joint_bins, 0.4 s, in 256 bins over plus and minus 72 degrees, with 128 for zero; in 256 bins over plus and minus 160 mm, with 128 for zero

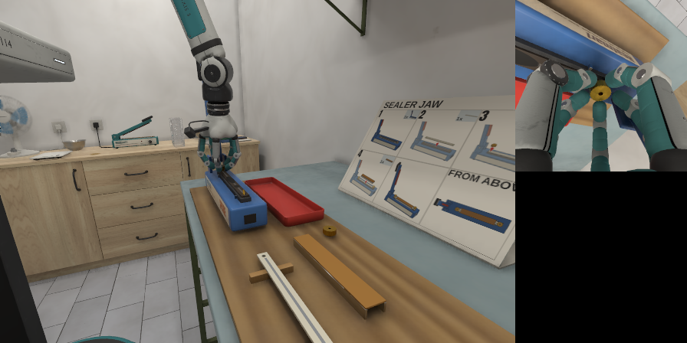R joints -6 53 108 31 23 -96, 531 104 104, -2 20 -98, 29 94 19, 29, tips 0 -22 144, 20 -6 145, 12 19 146, -15 18 146, -21 -7 145. Torso joints 868. Camera 473 -615 266, 22 94 -25, 97 -24 -4

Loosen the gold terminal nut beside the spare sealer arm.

128 128 128 128 129 207 54 128 126 129 129 128 129 129 129 128 128 129 128 127 128 128 128
